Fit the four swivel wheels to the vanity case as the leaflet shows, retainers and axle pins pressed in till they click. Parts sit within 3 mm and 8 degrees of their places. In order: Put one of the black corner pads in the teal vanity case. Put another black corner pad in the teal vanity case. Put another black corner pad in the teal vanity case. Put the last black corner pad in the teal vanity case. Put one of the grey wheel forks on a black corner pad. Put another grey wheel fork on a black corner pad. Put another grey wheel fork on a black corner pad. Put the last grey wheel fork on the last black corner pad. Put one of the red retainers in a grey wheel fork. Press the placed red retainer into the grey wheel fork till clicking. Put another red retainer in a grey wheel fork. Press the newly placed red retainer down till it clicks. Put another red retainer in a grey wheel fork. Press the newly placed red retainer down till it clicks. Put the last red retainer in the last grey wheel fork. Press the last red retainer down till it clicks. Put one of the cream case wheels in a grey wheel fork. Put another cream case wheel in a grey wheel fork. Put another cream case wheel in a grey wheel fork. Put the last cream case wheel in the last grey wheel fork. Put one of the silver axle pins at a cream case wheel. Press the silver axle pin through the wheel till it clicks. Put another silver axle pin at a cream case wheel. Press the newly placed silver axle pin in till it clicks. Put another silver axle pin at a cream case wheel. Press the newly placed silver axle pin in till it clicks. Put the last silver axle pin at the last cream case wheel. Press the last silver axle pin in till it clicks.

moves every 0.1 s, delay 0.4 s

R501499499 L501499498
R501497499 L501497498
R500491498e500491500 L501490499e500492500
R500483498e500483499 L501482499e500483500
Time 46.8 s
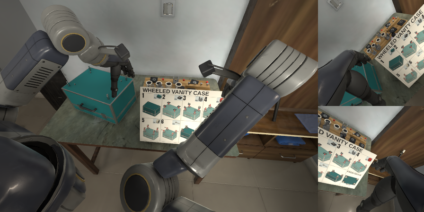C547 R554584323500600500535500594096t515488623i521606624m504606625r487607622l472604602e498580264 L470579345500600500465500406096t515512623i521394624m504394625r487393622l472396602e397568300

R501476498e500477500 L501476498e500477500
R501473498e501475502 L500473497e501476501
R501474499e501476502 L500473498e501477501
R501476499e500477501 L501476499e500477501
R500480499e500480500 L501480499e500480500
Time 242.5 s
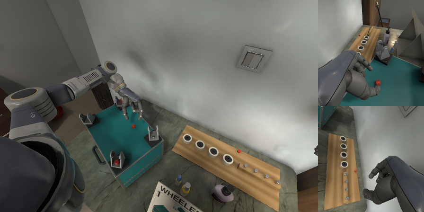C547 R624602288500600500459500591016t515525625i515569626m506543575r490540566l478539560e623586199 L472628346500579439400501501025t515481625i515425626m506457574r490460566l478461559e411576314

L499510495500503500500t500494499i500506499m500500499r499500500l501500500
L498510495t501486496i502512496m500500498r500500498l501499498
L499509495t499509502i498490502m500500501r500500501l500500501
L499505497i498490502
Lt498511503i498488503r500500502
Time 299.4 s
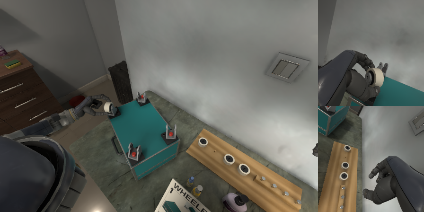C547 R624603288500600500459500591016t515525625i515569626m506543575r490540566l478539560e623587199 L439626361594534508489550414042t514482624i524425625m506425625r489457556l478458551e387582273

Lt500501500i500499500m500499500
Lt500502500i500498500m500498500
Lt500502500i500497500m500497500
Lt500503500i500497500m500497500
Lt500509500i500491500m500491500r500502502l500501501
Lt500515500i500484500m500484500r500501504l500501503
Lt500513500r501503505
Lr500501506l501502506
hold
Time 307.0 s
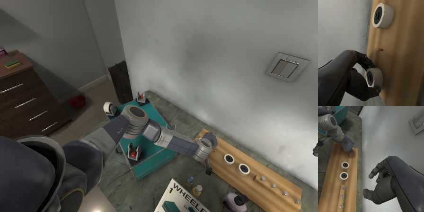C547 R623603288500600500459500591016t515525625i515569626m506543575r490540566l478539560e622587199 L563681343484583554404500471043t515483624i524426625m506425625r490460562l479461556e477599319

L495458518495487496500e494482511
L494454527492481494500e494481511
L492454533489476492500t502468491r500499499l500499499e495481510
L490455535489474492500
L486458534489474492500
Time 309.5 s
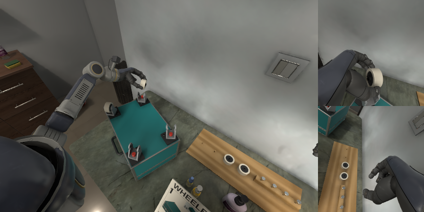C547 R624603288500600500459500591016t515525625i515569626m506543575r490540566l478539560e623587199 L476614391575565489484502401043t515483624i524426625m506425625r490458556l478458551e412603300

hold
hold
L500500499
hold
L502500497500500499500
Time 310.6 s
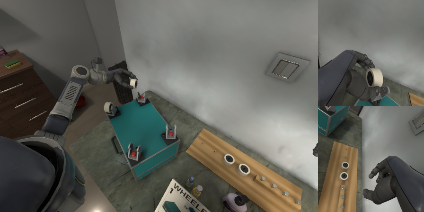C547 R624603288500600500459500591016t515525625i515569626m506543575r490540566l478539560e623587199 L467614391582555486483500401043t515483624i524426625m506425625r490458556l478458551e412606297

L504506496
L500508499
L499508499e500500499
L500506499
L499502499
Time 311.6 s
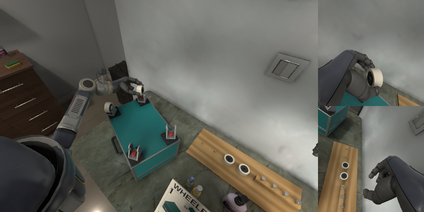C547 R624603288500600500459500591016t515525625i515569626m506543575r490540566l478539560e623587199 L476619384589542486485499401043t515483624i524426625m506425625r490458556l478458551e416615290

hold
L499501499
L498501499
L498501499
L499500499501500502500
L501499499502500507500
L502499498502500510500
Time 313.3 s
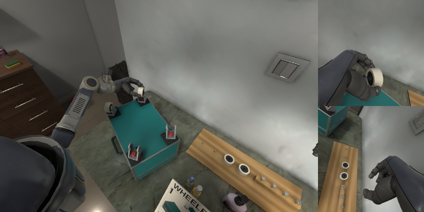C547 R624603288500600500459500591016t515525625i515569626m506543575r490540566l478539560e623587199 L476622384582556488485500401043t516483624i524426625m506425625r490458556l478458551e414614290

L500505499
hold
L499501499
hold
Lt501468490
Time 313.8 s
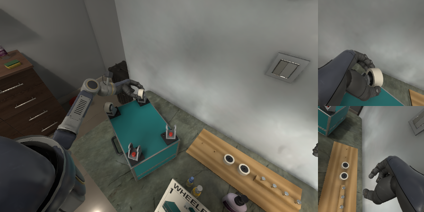C547 R624603288500600500459500591016t515525625i515569626m506543575r490540566l478539560e623587199 L476625384582556488485500401043t516483624i524426625m506425625r490458556l478458551e415615289

hold
hold
R497503508499503496500t500495500i500505500 Lt501478495i499511498m500510497
R494508518497506492500t500487500i500513500 Lt500495500i500503500m500503500
R489516529494509486500t500479500i500520500 Lt500501500i500499500m500499500
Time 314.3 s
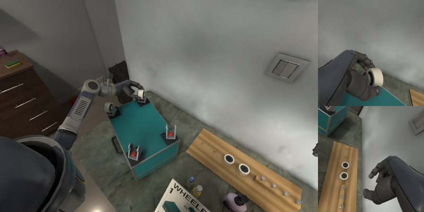C547 R624603288500600500459500591016t515525625i515569626m506543575r490540566l478539560e623587199 L476626384582556488485500401043t516483624i524426625m506425625r490458556l478458551e415615289

R485523537492513482500t500479500i499520500 Lt500502500i500497500m500498500
R481530540494517481500 Lt500502500i500496500m500496500
R478536540497520483500i500505499 L499498500t500505500i500495500m500495500r500500501l500501501
R476541535501522485500 L494491500t500508500i500492500m500492500r500500503l501502503e494494502
R475546530503524486500 L487484500500501500500t499505500r500501504l501502506
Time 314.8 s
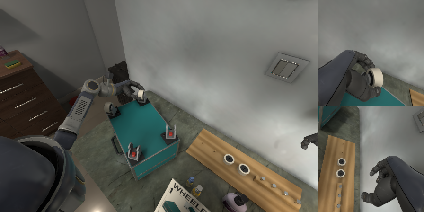C547 R622606294508600497465506594029t515517625i515578626m506543575r490540566l478539560e625585205 L476626384582556488485500401045t516485624i524425626m506425626r490458556l478458551e415615289

R477550520504525486500e486521547 L479478499502505502500r500502507l500501503
R481552510504526486500e481525542 L474475497504509505500l501502503
R487551499503525484500e478527536 L474478494506516508500r499500503l501501503
R492550490500524483500e475527532 L476482491507521511500t500499500r500500502l501501503
R498548481498523484500e475526524 L478484490508524513500r500500502
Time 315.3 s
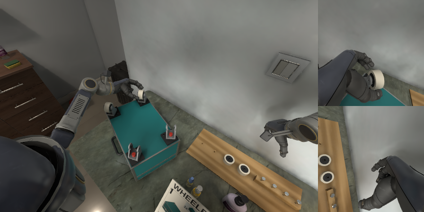C547 R611627315535592480509518598055t515499625i515594625m506543575r490540566l478539560e626586229 L474623384582556488485500401061t516492624i524416626m507416626r490458559l478460554e413613290

R503545476498521486500e477525515 L478485489509525513500l500500502
R505534477498516489500e483519508 L478484488509525513500
R504522482499511492500 L479484488509524513500
R503511490499505496500 L480486488508523513500
L481488489507521512500
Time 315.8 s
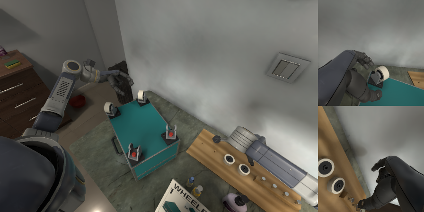C547 R606654313547580463555506583055t515499625i515594625m506543575r490540566l478539560e615600247 L460613380565571472455506411062t515492624i524415625m507415626r490460565l479461558e407600298

R501500499500500500500 L486490492506516509500
L491493494504511506500
R500499499 L496496496502506503500
hold
L500500498
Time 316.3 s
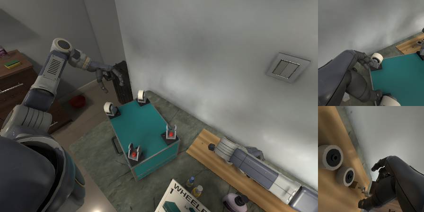C547 R608665305550573453569500572055t515499625i515594625m506543575r490540566l478539560e609606249 L447607374531588463420502440062t515492624i524415625m507415626r490460566l479461560e406584306

hold
hold
hold
hold
L502499498
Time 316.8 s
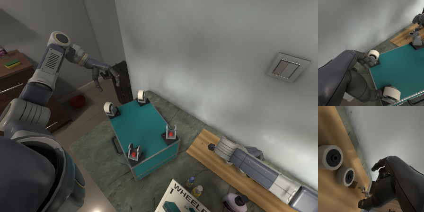C547 R608665305550573453569500572055t515499625i515594625m506543575r490540566l478539560e609606249 L444605373522590463414500449062t515492624i524415625m507415626r490460566l479461560e406581307

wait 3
Ri500501500
Rt500498500i502504501m500501511
Rt500494499i505508500m499514534
Rt500491499i507509499m499537546
Rt500491499i507507499m501558537
Rm501548517
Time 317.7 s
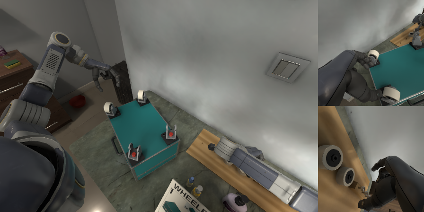C547 R608665305550573453569500572055t515499625i515594625m506543575r490540566l478539560e609606249 L444605373522590463414500448062t515492624i524415625m507415626r490460566l479461560e406582307

Rm501529502
hold
hold
hold
hold
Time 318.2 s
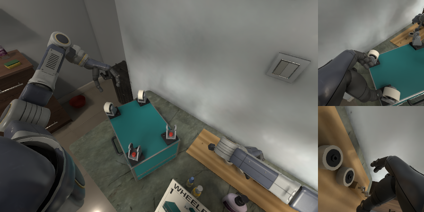C547 R608665305550573453569500572096t515488623i523606624m506596626r490540566l478539560e609606249 L444605373522590463414500448062t515492624i524415625m507415626r490460566l479461560e406582307

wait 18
R499509501t500509501i500492501m500494500
R497519504
R495526505t500508501i500493500m500494500
R495528505t500506500i500495500m500494500
R497526502t500506500i500495500m500494500
R499520500t500506500i500494500m500494500
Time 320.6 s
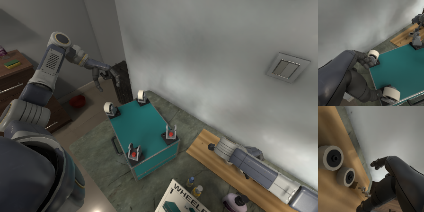C547 R607666306550573453569500572096t515490623i524603625m506605625r490540566l478539560e608606249 L444605373522590463414500448062t515492624i524415625m507415626r490460566l479461560e406582307

R500511499501500501500t500506500i500495500m500495500
Rt500506500i500494500m500495500
Rt500506500i500494500m500495500
Rt500505500i500494500m500495500
Rt500505500i500495500m500495500
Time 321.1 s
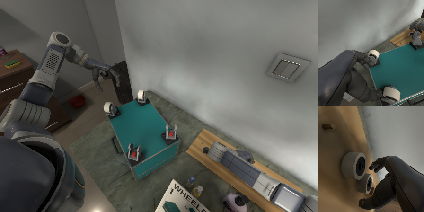C547 R606680308550573453569500572076t515502624i524592625m506595625r490540566l478539560e602611252 L444605373522590463414500448062t515492624i524415625m507415626r490460566l479461560e406582307

Rt500505500i500495500m500495500
R501500499t500504500i500495500m501495500
Rt500504500i500495500m501495500
Rt500504500i500495500m500495500
Rt500504500i500495500m500495500
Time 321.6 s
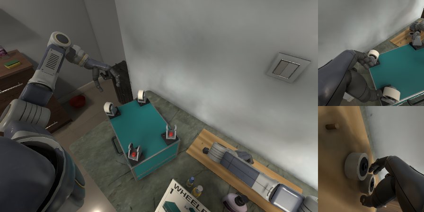C547 R605681308549573453569500572060t515510624i524583625m506587625r490540566l478539560e602612252 L444605373522590463414500448062t515492624i524415625m507415626r490460566l479461560e406582307

Rt500499500i500495500m500495500
Ri500501500m500495500
Ri500501500m500495500
Rm500499500
Rt501512499i499493499m500496499r500500499l501500499
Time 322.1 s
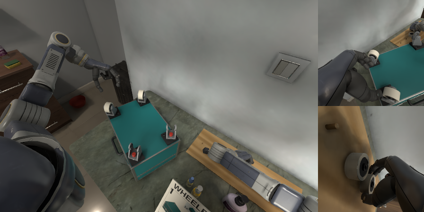C547 R606681308549573453569500572048t515515624i524577625m506579625r490540566l478539560e602612252 L444605373522590463414500448062t515492624i524415625m507415626r490460566l479461560e406582307

Rt502524496i499487498m500490497r500500497l501500497
Rt503533492i498484497m499485495
Rt502531492r500500497l501500497
Rt502532491i498483496m499484495r500500497l501500497
Rt502531492r500500497
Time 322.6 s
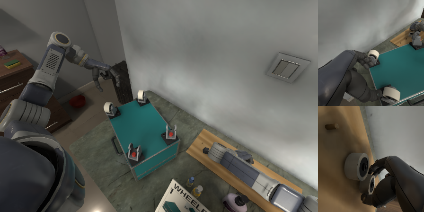C547 R606681308549573453569500572046t515514624i524576625m506576625r490540566l479539560e602612252 L444605373522590463414500448062t515492624i524415625m507415626r490460566l479461560e406582307

R500498498r500500497l500500498e501497504
R500489498r500500497l500500498
R501478498500500501500
R505468496504498506500r500501498l500501498
R510460493508495511500
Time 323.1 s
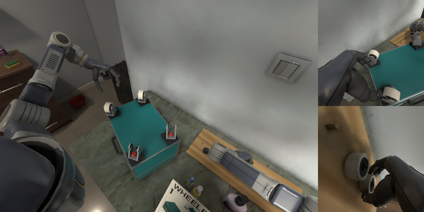C547 R606681308549573453569500572043t515517624i523575625m506575625r490540562l479539555e602612252 L444605373522590463414500448062t515492624i524415625m507415626r490460566l479461560e406582307

R514459490512493517500e534482452
R514462489514491521500r499501499l500501499e531481442
R506463492514490523500e521485443
R495462497512490524500e511489453
R481459504510491525500t501532491r500501499l500501499e506491472
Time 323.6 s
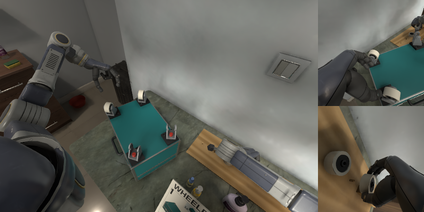C547 R607670307546578457567501574043t515517624i523574625m506575625r490540558l479540553e611607244 L444605373522590463414500448062t515492624i524415625m507415626r490460566l479461560e406582307

R470459510508491525500e504494489
R464464512507490525500e501499498
R462470513506489525500e498503502
R459474515505490525500e497505511
R455476517504492523500e497505520
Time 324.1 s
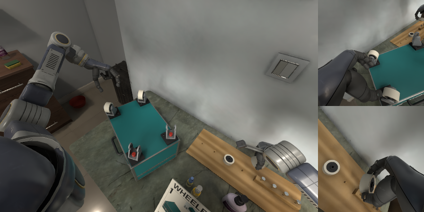C547 R605648306509598485550508586043t515517624i523574625m506575625r490542557l478541551e620599219 L444605373522590464414500448062t515492624i524415625m507415626r490460566l479461560e406582308

R452478519502495519500e496504528
R449479519500496516500e495502535
R448481520499496515500e494501537
R448483520500497514500e491501537
R448484520500497514500t504532491r500501499e488502536
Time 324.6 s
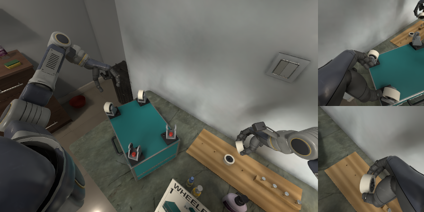C547 R582631315467594493528517595043t513517624i523574625m506575625r490542556l478542551e620600222 L444605373522590463414500448062t515492624i524415625m507415626r490460566l479461560e406582308

R448484520500497515500e485504535
R451485520500497515500e483504532
R455487517500497514500e483504528
R465490513501497511500e486503521
R476493508501498507500
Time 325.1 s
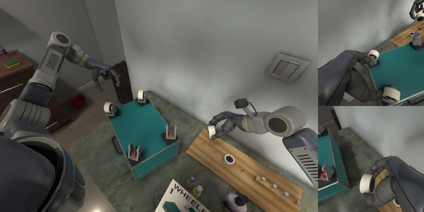C547 R553621326443581489515524596043t513517624i523574625m506575625r490542556l478542551e616601241 L444605373522590463414500448062t515492624i524415625m507415626r490460566l479461560e406582307

R489495504500500504500
hold
hold
R501500498501500500500
hold
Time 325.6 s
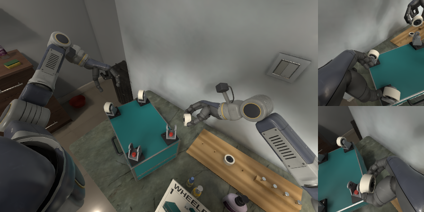C547 R530614334427567485504526596043t514517624i523574625m506575625r490543556l478542551e608602255 L444605373522590463414500448062t515492624i524415625m507415626r490460566l479461560e406582307

R499500498
R495500497500500503500
R488501496500500506500
R481502495501501509500
R477503494501502511500
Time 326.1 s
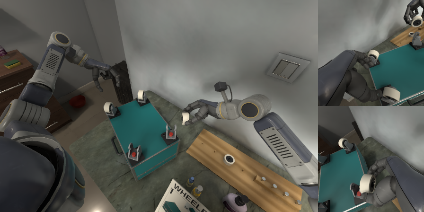C547 R529614335426566485504526596043t514517624i523574625m506575625r490543556l478542551e608603255 L444605373522590463414500448062t515492624i524415625m507415626r490460566l479461560e406582307

R480503494501501510500
R485503495501501508500
R492504497
R498506498
R501508499
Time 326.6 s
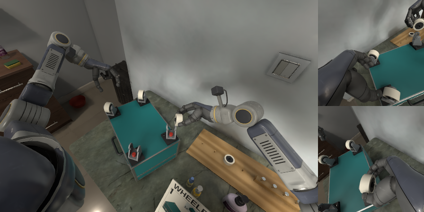C547 R521615333418556487502526597043t514517624i523574625m506575625r490543556l478542551e604609253 L444605373522590463414500448062t515492624i524415625m507415626r490460566l479461560e406582307

R501508499
hold
R501501498
hold
hold
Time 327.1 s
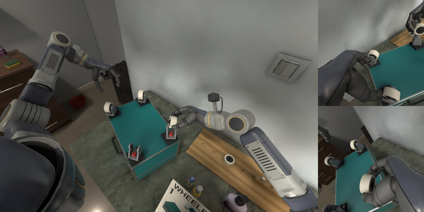C547 R517618332414550488501525597043t514517624i523574625m506575625r490543556l478542551e601614250 L444605373522590463414500448062t515492624i524415625m507415626r490460566l479461560e406582307

hold
R500501499
R500503499499500501500
R501503499e501498500
Re502498500
R502500499
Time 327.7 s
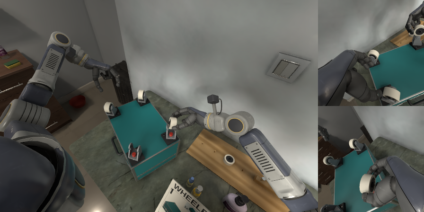C547 R517619332415551488501525597043t514517624i523574625m506575625r490543556l478542551e600614250 L444605373522590463414500448062t515492624i524415625m507415626r490460566l479461560e406582307

R502500498500500499500
R500499498500500495500
R498499499500500491500
R497499499500500490500
R497499499500500491500
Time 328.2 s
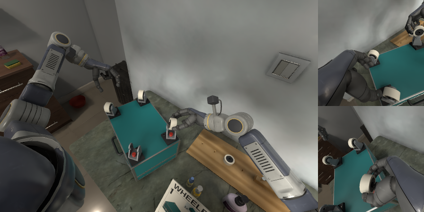C547 R517620332414550487501526596043t514517624i523574625m506575625r490543556l478542551e600614249 L444605373522590463414500448062t515492624i524415625m507415626r490460566l479461560e406582307

R498500499500500494500
R499502498
R500504498
R501505498
R501505499
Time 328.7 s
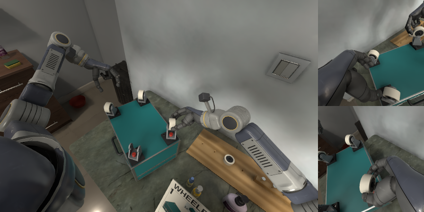C547 R516621333423562487505526596043t514517624i523574625m506575625r490543556l478542551e602610255 L444605373522590463414500448062t515492624i524415625m507415626r490460566l479461560e406582307

R501505499
R501505499
R501505498
R500505498
R500504499
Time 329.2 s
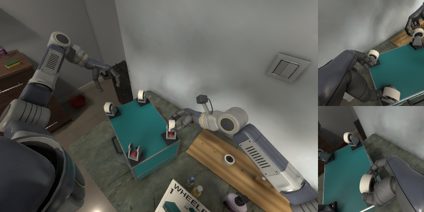C547 R516623333423563487505526596043t514517624i523574625m506575625r490543556l478542551e601610255 L444605373522590463414500448062t515492624i524415625m507415626r490460566l479461560e406582307

R501502499
hold
hold
Rt503529493i499485497m500486496
Rt501513498i499493499m500493499
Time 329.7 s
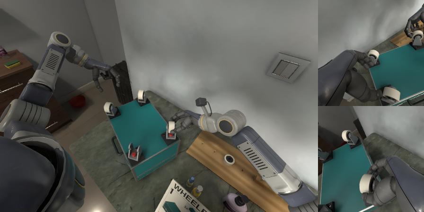C547 R516626332423563487505526596043t514517624i523574625m506575625r490543556l478542551e601612253 L444605373522590463414500448062t515492624i524415625m507415626r490460566l479461560e406582307

Rt500499500i500501500m500501500
Rt500498500i500502500m500502500
Rt500498500i500503500m500503500
Rt500497500i500504500m500504500
Rt500492500i500509500m500509500r500499502l500499501
Rt501485500i500516500m500516500r500498506l501498505
Rr500499504l500498504
Rt501493500i500508500r500498504l501498504
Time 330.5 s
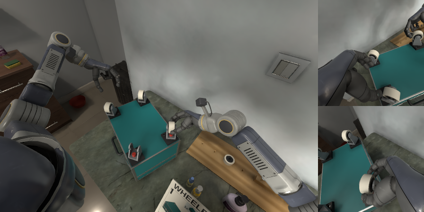C547 R516626332423563487505526596048t514514624i524577625m506577625r490543556l478542551e601612253 L444605373522590463414500448062t515492624i524415625m507415626r490460566l479461560e406582307

Rt500498500r500499505l501499505
hold
hold
R505493499r500500502e505495502
R511485500e508490503
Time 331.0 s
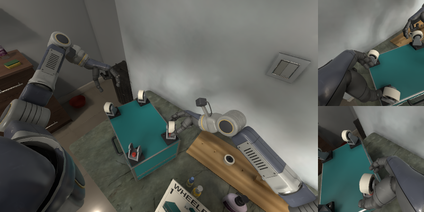C547 R516626332423563487505526596079t515499624i524593625m506594625r490541561l478539555e601612253 L444605373522590463414500448062t515492624i524415625m507415626r490460566l479461560e406582307

R521484499499500496500e512485503
R531489497498500489500e515480504
R537501495497501481500e516477506
R538515492496502475500e515475507
R538524490495502471500
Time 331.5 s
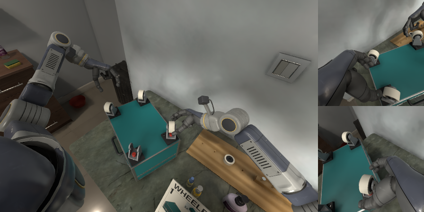C547 R518623333423563487505526596080t515499625i524594626m506594625r490540566l479539559e603610254 L444605373522590463414500448062t515492624i524415625m507415626r490460566l479461560e406582307

R538526490494501470500
R538526490494501470500
R538527490495501471500e503480512
R538527490495501471500
R539528491495502470500
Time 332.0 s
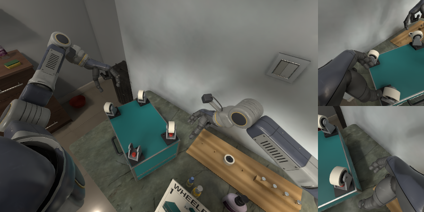C547 R538628330451586484518528594080t515499625i524594626m506594625r490540566l479539559e610598256 L444605373522590463414500448062t515492624i524415625m507415626r490460566l479461560e406582307

R538528491495502470500
R538529490495501471500e491491516
R538529490495501471500
R538529491495502470500
R536529490495502471500
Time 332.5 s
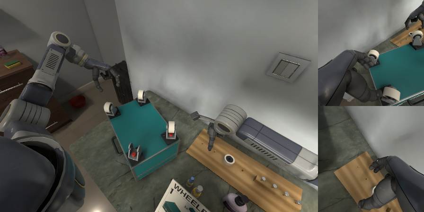C547 R561643325502597475535522591080t515499625i524594626m506594625r490540566l479539559e611589262 L444605373522590463414500448062t515492624i524415625m507415626r490460566l479461560e406582307

R535528491495501473500
R529523492496501479500
R521516494497501485500e486507508
R512509496499500491500
hold
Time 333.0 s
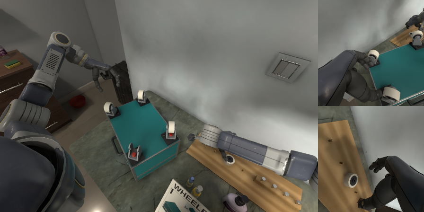C547 R584659320551579466547508588080t515499625i524594626m506594625r490540566l479539559e605588270 L444605373522590463414500448062t515492624i524415625m507415626r490460566l479461560e406582307

hold
hold
hold
R500500499
hold
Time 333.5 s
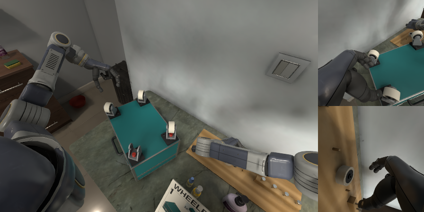C547 R594666318569562462548500588080t515499625i524594626m506594625r490540566l479539559e599592273 L444605373522590463414500448062t515492624i524415625m507415626r490460566l479461560e406582307

R499500499
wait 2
R499509500t500501500i500499500m500498500
R497518501499500500500t500504500i500496500m500495500
R495524501
R495527502t500504500i500496500m500495500
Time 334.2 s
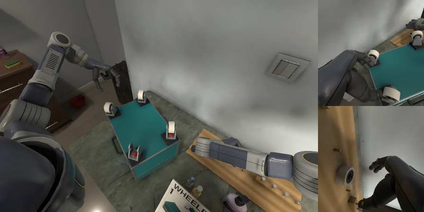C547 R594666318569562462548500588080t515499625i524594626m506594625r490540566l479539559e599592273 L444605373522590463414500448062t515492624i524415625m507415626r490460566l479461560e406582307

R497525501t500504500i500496500m500495500
R499519500t500504500i500496500m500495500
R500510499501500500500t500504500i500496500m500495500
R501503498t500504500i500496500m500495500
R501500499500500500500t500504500i500496500m500495500
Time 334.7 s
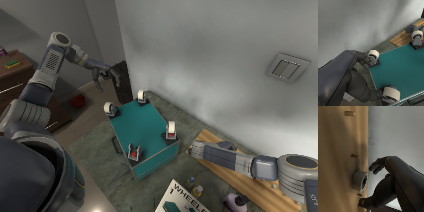C547 R592676319569561461548501587072t515503625i524590626m506589625r490540566l479539559e593598274 L444605373522590463414500448062t515492624i524415625m507415626r490460566l479461560e406582307

Rt500504500i500495500m500495500
Rt500504500i500495500m500495500
Rt500504500i500495500m500495500
Rt500504500i500495500m500495500
Rt500504500i500495500m500495500
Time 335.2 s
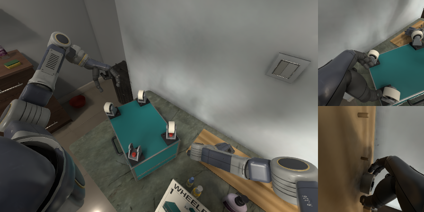C547 R592681320569561461549500587057t515509625i524583626m506580625r490540566l479539559e590601274 L444605373522590463414500448062t515492624i524415625m507415626r490460566l479461560e406582307

Rt500504500i500495500m501500500
Rt500505499i500497499m500497499
Rt501517497i499492498m500491497r500501498l500501498
Rt502528493i499487497m499485495r500500497l500500497
Rt503531492i498485497m499484495r500500497
